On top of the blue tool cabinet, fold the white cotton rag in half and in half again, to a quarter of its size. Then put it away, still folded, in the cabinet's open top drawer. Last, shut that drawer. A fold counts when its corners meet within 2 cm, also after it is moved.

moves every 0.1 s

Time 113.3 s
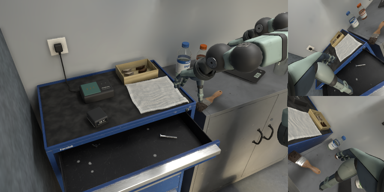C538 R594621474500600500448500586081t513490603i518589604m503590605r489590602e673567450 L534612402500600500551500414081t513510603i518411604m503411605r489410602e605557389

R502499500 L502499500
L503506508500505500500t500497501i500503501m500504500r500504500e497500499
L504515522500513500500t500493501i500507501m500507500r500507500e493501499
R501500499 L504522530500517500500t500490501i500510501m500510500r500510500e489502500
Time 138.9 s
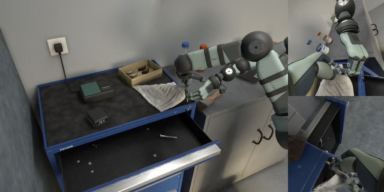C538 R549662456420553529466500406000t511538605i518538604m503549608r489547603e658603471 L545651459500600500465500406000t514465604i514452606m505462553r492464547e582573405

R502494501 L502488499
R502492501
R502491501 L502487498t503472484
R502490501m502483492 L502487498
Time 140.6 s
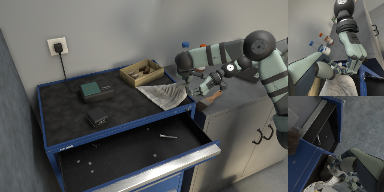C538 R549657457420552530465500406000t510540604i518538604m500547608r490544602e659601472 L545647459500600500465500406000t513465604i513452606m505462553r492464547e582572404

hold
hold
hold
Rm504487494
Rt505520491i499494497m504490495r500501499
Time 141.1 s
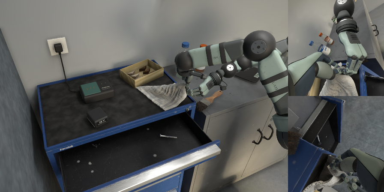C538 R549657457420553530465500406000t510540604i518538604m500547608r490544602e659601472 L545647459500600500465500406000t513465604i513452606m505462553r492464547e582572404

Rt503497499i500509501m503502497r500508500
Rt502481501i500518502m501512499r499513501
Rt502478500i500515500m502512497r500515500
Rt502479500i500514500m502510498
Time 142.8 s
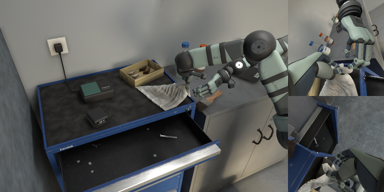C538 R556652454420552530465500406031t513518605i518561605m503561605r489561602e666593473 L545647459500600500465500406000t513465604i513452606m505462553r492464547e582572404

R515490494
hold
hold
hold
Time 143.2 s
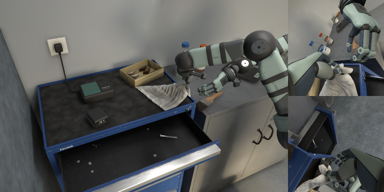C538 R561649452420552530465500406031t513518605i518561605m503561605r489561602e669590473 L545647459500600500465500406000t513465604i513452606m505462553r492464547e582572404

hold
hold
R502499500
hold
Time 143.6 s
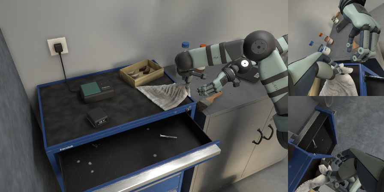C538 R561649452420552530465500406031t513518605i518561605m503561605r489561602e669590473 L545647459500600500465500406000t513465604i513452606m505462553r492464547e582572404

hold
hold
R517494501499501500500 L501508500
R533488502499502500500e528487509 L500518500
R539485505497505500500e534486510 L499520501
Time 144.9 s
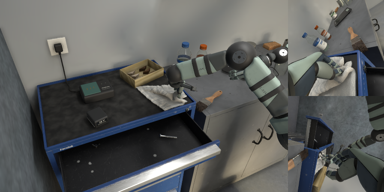C538 R597637463434562543435483426031t513518605i518561605m503561605r489561602e707576475 L537663461500600500465500406000t513465604i513452606m505462553r492464547e572583408

R536487512492514500500e539498494
R536487512492513500500e538497490 L501499500
R534488512492513499500e535498488
R520493507495508499500
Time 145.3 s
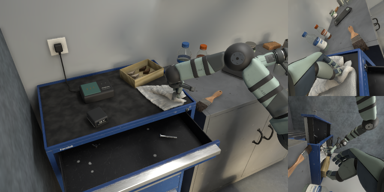C538 R613632469444568547421475443031t513518605i518561605m503561605r489561602e724575471 L536664462500600500465500406000t513465604i513452606m505462553r492464547e571584408

R507497502
hold
hold
R500499499500500500500
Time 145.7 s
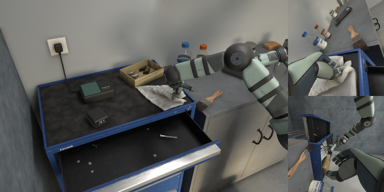C538 R616631470447570548419474448031t513518605i518561605m503561605r489561602e726575471 L536664462500600500465500406000t513465604i513452606m505462553r492464547e571584408

hold
Lt503476487i506528485r500500501
Lt501495497i502509496m500501504r500501504
Lt500519501i500486500m500503505r500502506
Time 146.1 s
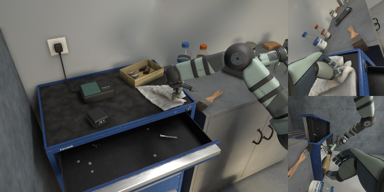C538 R616630470447570548419474448031t513518605i518561605m503561605r489561602e726575471 L536664462500600500465500406000t513465604i513452606m505463554r492464548e571584408

Lt499527501i499480500m500501505r500501506
Lt499528500i499475499r500501505
Lt499515499i499486499m500500502
Lt500504500i500495500m500500504
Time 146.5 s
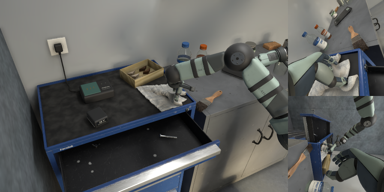C538 R616631470447570548419474448031t513518605i518561605m503561605r489561602e726575471 L536664462500600500465500406033t513492604i513429605m505464559r492466555e571584408

hold
Lt500499500m500499502
hold
L501499499
L501498499
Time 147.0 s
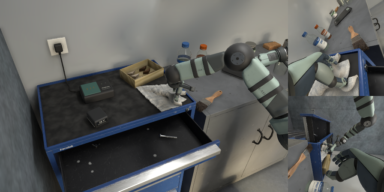C538 R616631470447570548419474448031t513518605i518561605m503561605r489561602e726575471 L536664462500600500465500406033t513492604i513429606m505463562r492466555e571584408

L500493499
L498486500500499500500
L495481501500497500500
L493480502500494500500
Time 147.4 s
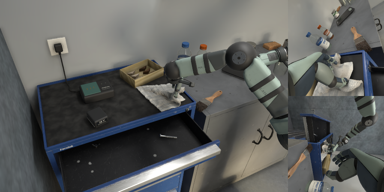C538 R616631470447570548419474448031t513518605i518561605m503561605r489561602e726575471 L534658463500600500468500405033t513492604i513429606m505463562r492466555e572582406

L491480503500490500500
R501500499 L489479504500486500500
L487479505500484500500
L487480505500484501500
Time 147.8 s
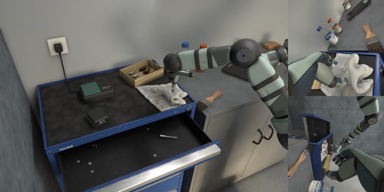C538 R616631470447570548419474448031t513518605i518561605m503561605r489561602e726575471 L529649465500600500488500401033t513492604i513429606m505463562r492466555e573579404

L490484503500488501500
L496492501
L500498500500499500500
L501500499
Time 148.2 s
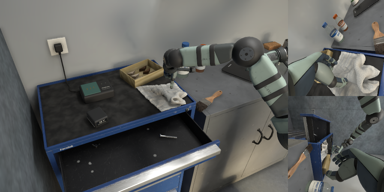C538 R616631470447570548419474448031t513518605i518561605m503561605r489561602e726575471 L527646466500600500496500400033t513492604i513429606m505463562r492466555e575577403

hold
hold
L499499500502492499500t500498500
R501499499 L496499501503485499500e509497506
L495499502503482499500t500493500i500506500m500500499r500500499
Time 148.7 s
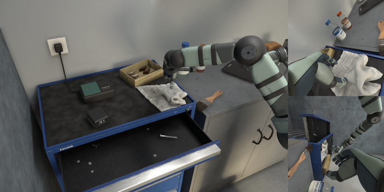C538 R616631470447570548419474448031t513518605i518561605m503561605r489561602e726575471 L526646466501600502507502400032t513491604i513429606m505463562r492466555e577576404

L495499502504482498500t500499500i500500499m500500501r500500501
L495499502504482498500t500499500i500500499m500500501r500500501
L495499501503482499500t500502500i500499500
L495498502503482499500t500502500
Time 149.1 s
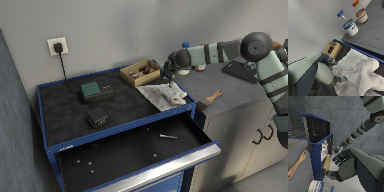C538 R616631470447570548419474448031t513518605i518561605m503561605r489561602e726575471 L523646467502600508534506406029t513488604i513431605m505463563r492466556e582574406

L495498502504482498500
L495499502504482498500
L495499502503482499500
L495499501503482499500r500500499
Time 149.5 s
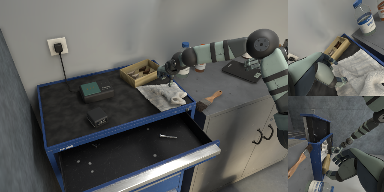C538 R616631470447570548419474448031t513518605i518561605m503561605r489561602e726575471 L521646469502599514558510419030t513490604i513431605m505463563r492466556e586572407

L495499501504482498500
L495499502504482498500
L495499502503482499500
L495499501503482499500
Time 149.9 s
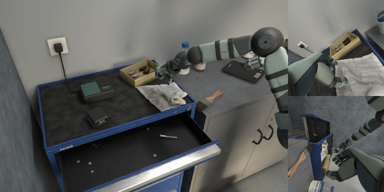C538 R616631470447570548419474448031t513518605i518561605m503561605r489561602e726575471 L518646470501598519578512438030t513490604i513431605m505463563r492466555e591572410

L495499502503482498500
L495499502503482498500
L494499501504482499500
L495499501504482499500
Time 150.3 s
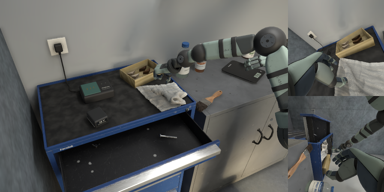C538 R616631470447570548419474448031t513518605i518561605m503561605r489561602e726575471 L515646471497597524592512462030t513490604i513431605m505463563r492466555e594573413

L496499502503482498500
L495499502503482498500
L494500502503482499500
L493502503504482499500
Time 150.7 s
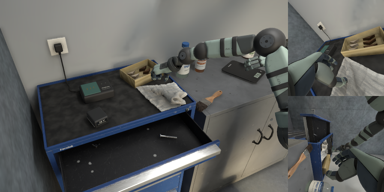C538 R616631470447570548419474448031t513518605i518561605m503561605r489561602e726575471 L513645473493596528599510489030t513490604i513431605m505463563r492466555e596576416

L492505503504482498500
L491507504503483498500
L489509505503482499500
L488510505503482499500
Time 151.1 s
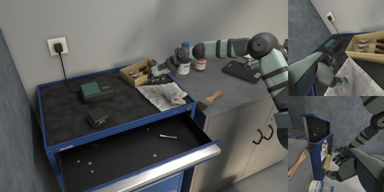C538 R616631470447570548419474448031t513518605i518561605m503561605r489561602e726575471 L509648475489595530599508513030t513490604i513431605m505463563r492466555e594582421

L489510505503483498500
L489510505504482498500
L488510506504482499500
L488510506503483499500
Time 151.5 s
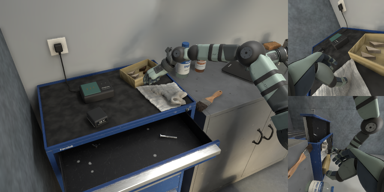C538 R616631470447570548419474448031t513518605i518561605m503561605r489561602e726575471 L503653478482593532591503542030t513490604i513431605m505463563r492466555e588591426

L489510505503484498500
L494506502502490499500
hold
hold
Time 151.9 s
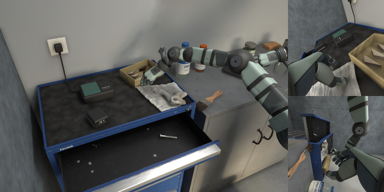C538 R616631470447570548419474448031t513518605i518561605m503561605r489561602e726575471 L500657479479593531583500556030t513490604i513431605m505463563r492466555e584600428

L502498498500500500500
L501499499
hold
L500501499
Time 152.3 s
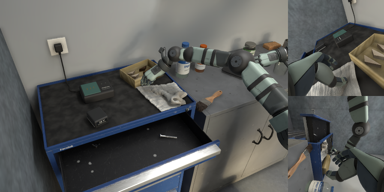C538 R616631470447570548419474448031t513518605i518561605m503561605r489561602e726575471 L500656479479593531583500556030t513490604i513431605m505463563r492466555e584600428

L499507501
L497515502
L496518502
L497517502
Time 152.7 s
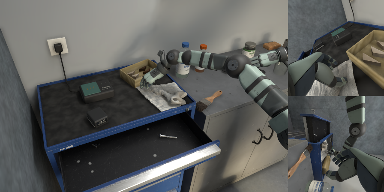C538 R616631470447570548419474448031t513518605i518561605m503561605r489561602e726575471 L498662481479593531583500556030t513490604i513431605m505463563r492466555e582605429

L499514501
L500512500
L501507499
hold
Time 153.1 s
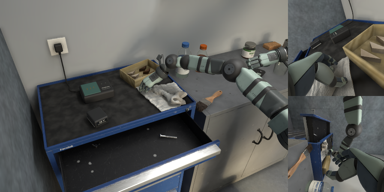C538 R616631470447570548419474448031t513518605i518561605m503561605r489561602e726575471 L498667481479593531583500556030t513490604i513431605m505463563r492466555e581609429

hold
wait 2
L501503499
L501505499
hold
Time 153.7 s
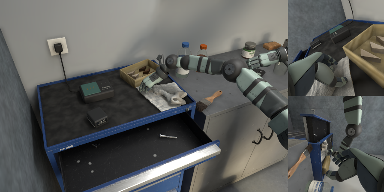C538 R616630470447570548419474448031t513518605i518561605m503561605r489561602e726575471 L498667481479593531583500556030t513490604i513431605m505463563r492466555e581609429

hold
hold
L499503498t499497500i499503500
L498501497t500495500i500505500
L497501496
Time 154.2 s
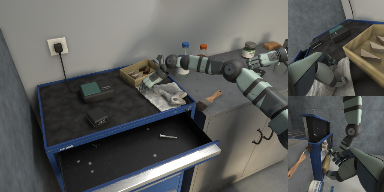C538 R616631470447570548419474448031t513518605i518561605m503561605r489561602e726575471 L498667481479593531583500556029t513489604i513432606m505463563r492466555e581609429

L497501496t499496500i500505500
L498501496t499496500i500505500
L498502496t499496500i500505500
L497502496t499496500i500506500
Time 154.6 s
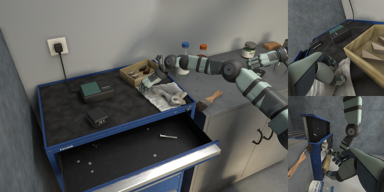C538 R616631470447570548419474448031t513518605i518561605m503561605r489561602e726575471 L496667480479593531583500556021t513484604i513438606m505463563r492466555e580609429

L497502496t500496500i500506500
L497502496t500496500i500506500
L498502496t499496500i500506500
L498502496t499496500i500506500
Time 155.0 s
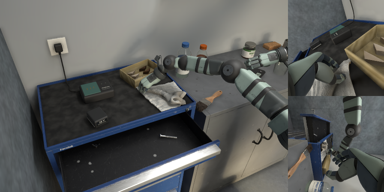C538 R616631470447570548419474448031t513518605i518561605m503561605r489561602e726575471 L495667480479593531583500556015t514481605i513444606m505463563r492466555e579609428

L498502496t499495500i500506500
L498502496t499495500i500506500
L498502496t499495500i500507500
L498501497t499495500i501507500
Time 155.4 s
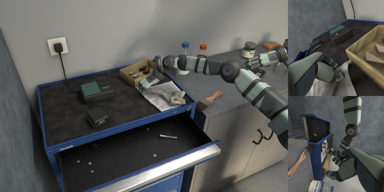C538 R616631470447570548419474448031t513518605i518561605m503561605r489561602e726575471 L494667479479593531583500556006t513476605i513452606m505463563r492466555e579609428

L499501497t499494500i501508499
L500500497t499494500i501507498
Lt500493499i501506498
L501500498t500492498i501506498m500500499
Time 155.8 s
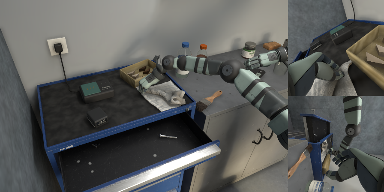C538 R616631470447570548419474448031t513518605i518561605m503561605r489561602e726575471 L494667479479593531583500556000t513473606i514458605m505463563r492466555e578609428

Lt501479493i503518492m500500497r500500498
Lt503469486i506527484
Lt504466483i507530481m500500497r500500498
Lm500500497r500500498
L500498498r500500498
L499493499m500500497r500500498
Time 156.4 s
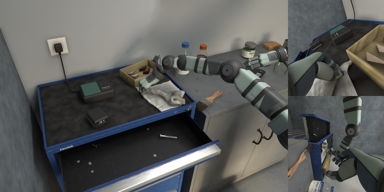C538 R616631470447570548419474448031t513518605i518561605m503561605r489561602e726575471 L494667478479593531583500556000t513471605i514458605m505463558r492466552e578609428

L498487500r500500498
L498485501501500501500m500500497r500500498
L497485502502500501500r500500498
L496485502503500502500m500500498r500499498
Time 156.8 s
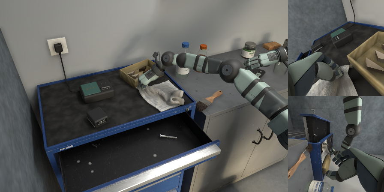C538 R616631470447570548419474448031t513518605i518561605m503561605r489561602e726575471 L492661480479592532583500556000t513471605i514458605m505463555r492466549e578608427

L496486502504500503500m500499498r500499498
L496485503505500504500
L496487502505500504500r500499499
L497491501504500502500
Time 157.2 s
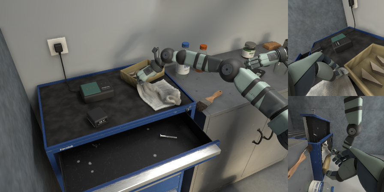C538 R616631470447570548419474448031t513518605i518561605m503561605r489561602e726575470 L490656481475589537583500556000t513471605i514458605m505462553r492465548e577607427

hold
hold
hold
hold
L502499498
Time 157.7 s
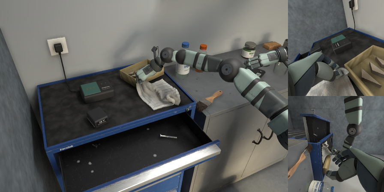C538 R616631470447570548419474448031t513518605i518561605m503561605r489561602e726575470 L489655482474588539583500556000t513471605i514458605m505462553r492464547e577607426

L501496499501500501500
L499492500502500502500
L498489501504500503500
L497488502504500503500
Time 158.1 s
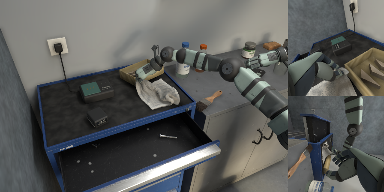C538 R616631470447570548419474448031t513518605i518561605m503561605r489561602e726575470 L488652482472586542583500556000t513471605i514458605m505462553r492464547e577605426

L498490501503500502500
hold
hold
hold
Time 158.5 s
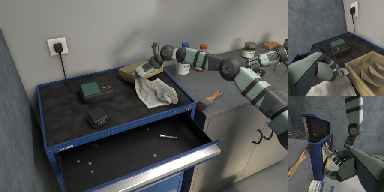C538 R616631470447570548419474448031t513518605i518561605m503561605r489561602e726575471 L488650483470585544583500556000t513471605i514458605m505462553r492464547e577605426

hold
hold
L501500498
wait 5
L502502497499500499500
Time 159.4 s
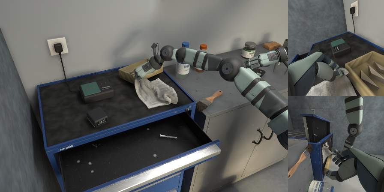C538 R616631470447570548419474448031t513518605i518561605m503561605r489561602e726575471 L487650483470585544583500556000t513471605i514458605m505462553r492464547e577605426

L504506495498500499500
L505508495498500499500
L505507496498500498500
L505508496498500498500
